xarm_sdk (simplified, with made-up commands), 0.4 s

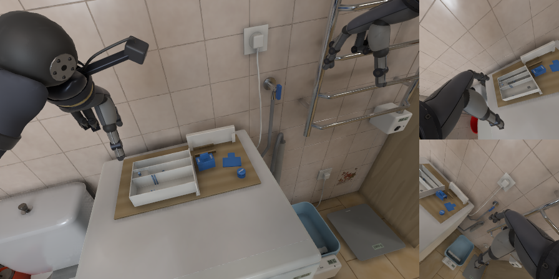R 479 -328 347, 0 0 -100, 100 0 0, 96, tips 15 -12 123, 23 106 124, 6 106 125, -10 41 66, -21 39 60. L 595 157 306, -1 0 -100, -100 0 1, 96, tips 15 12 123, 23 -106 124, 6 -106 125, -10 -40 66, -22 -39 59. Base. Camera 205 93 548, 73 -24 -63, -41 -91 -12
right.set_servo_cartesian([478.9, -328.1, 346.6, -179.7, 0.0, 90.0])
right.set_gripper_position(850)
right.move_thumb(15.0, -12.3, 123.0)
right.move_index(23.2, 105.5, 124.3)
right.move_middle(6.1, 106.3, 125.3)
right.move_ring(-9.8, 40.5, 66.3)
right.move_little(-21.1, 39.0, 60.0)
left.set_servo_cartesian([594.7, 157.0, 305.7, 179.7, 0.0, -90.0])
left.set_gripper_position(850)
left.move_thumb(15.1, 12.3, 123.0)
left.move_index(23.2, -105.5, 124.3)
left.move_middle(5.9, -106.2, 125.3)
left.move_ring(-9.7, -39.7, 66.2)
left.move_little(-21.6, -38.9, 59.4)
base.move(0.0, 0.0, 0.0)

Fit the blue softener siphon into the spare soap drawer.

right.set_servo_cartesian([474.1, -326.6, 349.0, -180.0, 0.0, 90.0])
right.move_thumb(14.9, -12.0, 123.1)
right.move_index(22.6, 105.6, 124.3)
right.move_middle(5.4, 106.3, 125.3)
right.move_ring(-9.8, 40.5, 66.2)
right.move_little(-20.5, 38.3, 60.5)
left.set_servo_cartesian([589.7, 157.7, 308.8, 180.0, 0.0, -90.0])
left.move_thumb(15.1, 12.0, 123.1)
left.move_index(22.6, -105.7, 124.2)
left.move_middle(5.5, -106.2, 125.3)
left.move_ring(-9.7, -39.7, 66.1)
left.move_little(-21.5, -38.9, 59.3)
base.move(19.3, -0.2, -1.9)
